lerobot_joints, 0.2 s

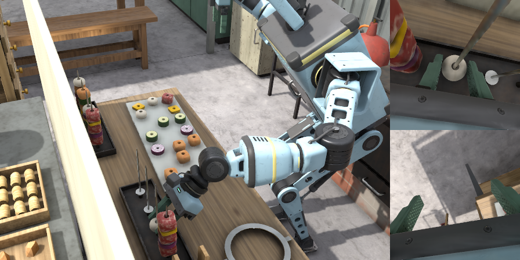R joints 153 53 -75 122 -54 111 -102, 363 -231 237, 0 0 -100, 0 100 0, 110. L joints 127 64 -95 70 -106 45 26, 712 568 52, 70 15 -70, 22 -98 1, 39. Torso joints 272. Base. Camera 771 1260 848, -17 -79 -59, -98 20 2
{"right_j1.pos": 153.3, "right_j2.pos": 53.1, "right_j3.pos": -75.0, "right_j4.pos": 121.6, "right_j5.pos": -54.0, "right_j6.pos": 110.7, "right_j7.pos": -102.3, "right_grip.pos": 100, "left_j1.pos": 127.4, "left_j2.pos": 64.0, "left_j3.pos": -95.2, "left_j4.pos": 69.9, "left_j5.pos": -106.2, "left_j6.pos": 44.8, "left_j7.pos": 26.4, "left_grip.pos": 36, "t1.pos": 272.3, "forward.pos": 0.0, "left.pos": 0.0, "turn_left.pos": 0.0}

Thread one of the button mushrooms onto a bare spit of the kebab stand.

{"right_j1.pos": 153.2, "right_j2.pos": 53.1, "right_j3.pos": -75.0, "right_j4.pos": 121.7, "right_j5.pos": -54.0, "right_j6.pos": 110.7, "right_j7.pos": -102.3, "right_grip.pos": 100, "left_j1.pos": 127.3, "left_j2.pos": 64.0, "left_j3.pos": -95.2, "left_j4.pos": 69.9, "left_j5.pos": -106.2, "left_j6.pos": 44.7, "left_j7.pos": 26.4, "left_grip.pos": 47, "t1.pos": 272.3, "forward.pos": 0.2, "left.pos": 0.0, "turn_left.pos": 0.0}
